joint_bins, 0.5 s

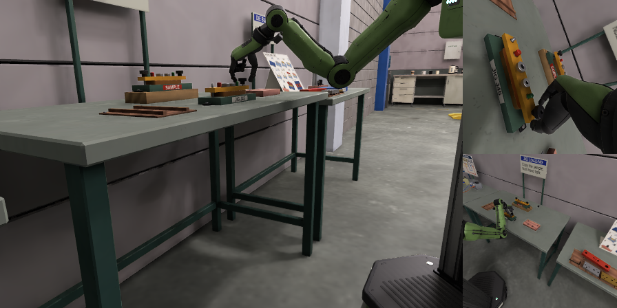R joints 32 26 100 -97 -5, 577 -397 933, -8 -42 -90, 98 -18 0, 22, tips 15 21 124, 15 73 125, 6 43 72, -10 41 63. Torso joints 648. Base. Camera 829 709 944, -18 -95 -24, -98 19 -2

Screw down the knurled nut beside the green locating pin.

133 127 115 140 113 59 128 128 128 128 128 128 128 129 129 128 128 129 128 128 128 128
